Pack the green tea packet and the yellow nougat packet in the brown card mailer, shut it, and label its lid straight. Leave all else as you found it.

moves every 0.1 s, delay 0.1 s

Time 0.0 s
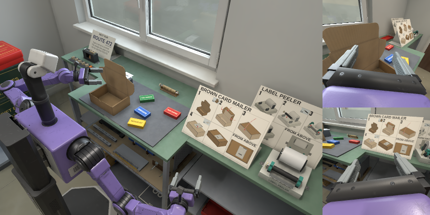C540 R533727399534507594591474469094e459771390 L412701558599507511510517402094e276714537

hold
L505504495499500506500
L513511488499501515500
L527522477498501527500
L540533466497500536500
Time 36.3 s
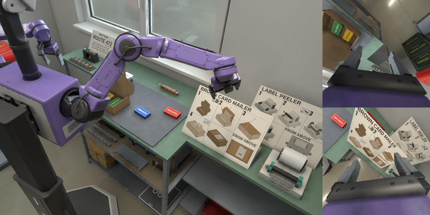C540 R571654458527583548590460518094e473593437 L352674545503599517401500515074e268628522

R519512611500486470500e499510527
R512513615500486469500e499512528
R503513617499487468500e498513528
R494513618499487467500e498514529
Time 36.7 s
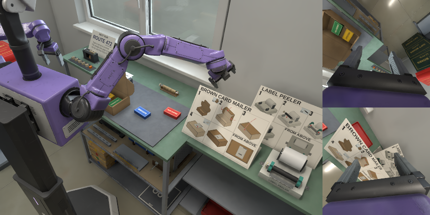C540 R578658491543573553570436531094e474596445 L352674545503599517401500515074e268628522

R484514618498488467500e497515529
R473515616496488467500e498517529
R461516615493488466500
R451515614490486465500
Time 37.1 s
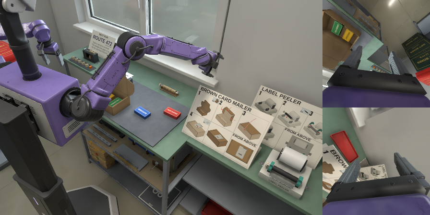C540 R574663526558558558541418541094e473601454 L352674545503599517401500515074e268628522

R443512610487485463500e504528527
R440507601485484462500e508531523
R442500589484486462500e510533518
R449492574484489464500e512535517
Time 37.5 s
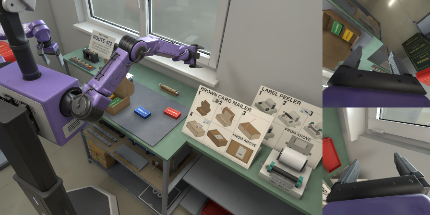C540 R557667559567542561501417555094e473608464 L351674545503599517401500515074e268628522

R457486559484493466500e510535516
R467482544484497470500e510534514
R477481528483503474500e508533512
R487483513483508479500e507530509
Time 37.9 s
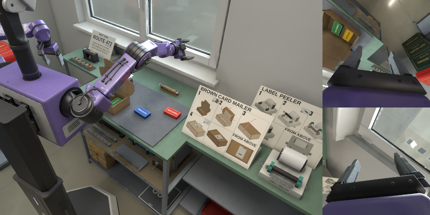C540 R544663577575528561470433568094e476618469 L352674545503599517401500515074e268628522

R497487498482513484500e507530510
R506493485482517490500e506528508
R511501474481520496500e505527508
R514510465481522503500e504525506
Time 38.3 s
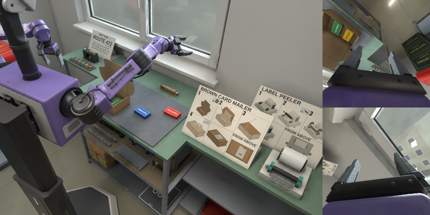C540 R543659577586524546470452582094e478627472 L351674545503599517401500515074e268628522

R513517459480522508500e503522505
R510523457481521512500e502519504
R506527457482519515500e502517503
R502528460483517516500e500515503
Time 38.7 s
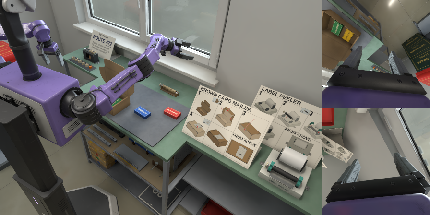C540 R547664566591537520492468594094e479634473 L352674545503599517401500515074e268628522

R499527464485514517500e501513502
R497525469487512516500e500512502
R496522474490509514500e501508501
R496517480492507511500e500508500
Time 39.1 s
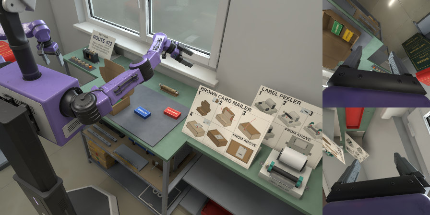C540 R547671555585553500510483598094e480638473 L352674545503599517401500515074e268628522

R496513486495505508500
R497507492497503505500
hold
hold
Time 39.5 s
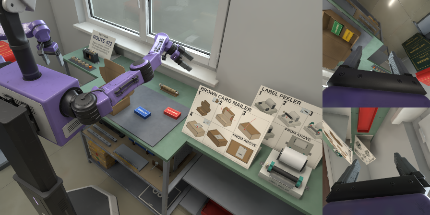C540 R546675551580560493517490598094e480640474 L352674545503599517401500515074e268628522

hold
hold
R488505499504500507500 L501501501500489499500e502503504
R474510498508501515500 L502501503500476497500e504504507
R453518496513502524500 L505503508500461497500e510503514
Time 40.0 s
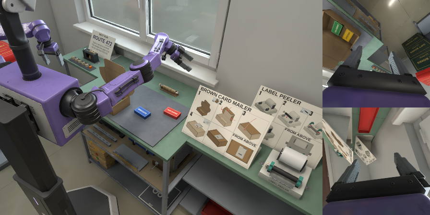C540 R545676551579561492517490598094e480640474 L352674545502599517401500514074e268628522

R437524495516503531500 L508505513500449497500e516495517
R424529495518504536500 L511508519500442497500
R418530495519505539500 L514510524501439498500
R416530496519506541500 L517511528502437498500
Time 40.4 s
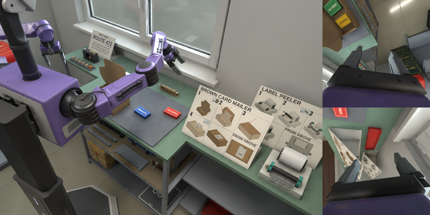C540 R529682550560580502523481595094e488639465 L353675548498599517405503469074e272627527

R416529496518508542500 L519512530503437498500
R416528496517509542500 L522513531503437498500
R416527495515510543500 L523513532503437497500
R415526495514510543500 L524513533503437496500
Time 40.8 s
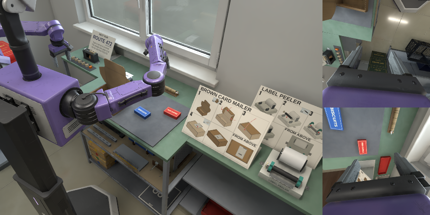C540 R505692549524596516538476589094e494646456 L358679557489598514443505418074e282621533

R415526496513510543500e508549474 L524512533502437495500
R416525498512509543500 L525512532501437493500
R420525499511508542500 L525512531499437492500
R433524502509506537500 L526512530496438490500
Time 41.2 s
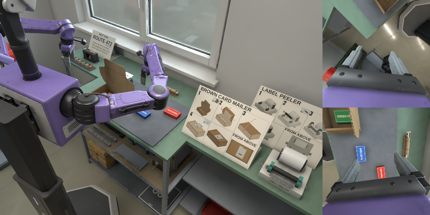C540 R479700548484594529556484581094e498659449 L366682567486599507505508400074e293620539

R449522505507504530500 L527511529494439489500
R468516505504502521500 L527510528491441488500
L528509526488443488500
L528508525484445487500
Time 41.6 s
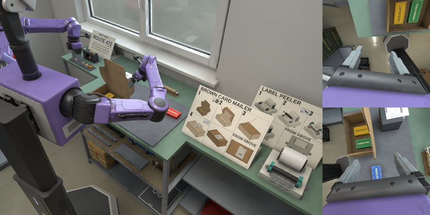C540 R462707549456581538563498578094e496671445 L374686575495600495564500423074e300624544

R497502501501500502500 L528507523481447486500
L528506522477449486500
R499500500 L528505521474452486500
L528505520470455486500
